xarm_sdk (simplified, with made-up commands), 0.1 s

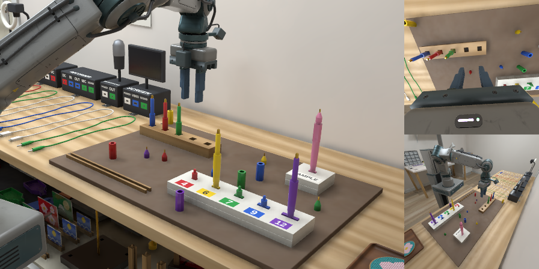R 607 -198 964, -1 0 -100, -23 -97 0, 34. Camera -398 -722 1281, 84 41 -35, 45 -89 3
arm.set_servo_cartesian([607.1, -197.5, 963.6, 180.0, 0.4, -13.3])
arm.set_gripper_position(261)

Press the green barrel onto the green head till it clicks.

arm.set_servo_cartesian([636.1, -157.5, 953.5, 180.0, 0.2, -13.3])
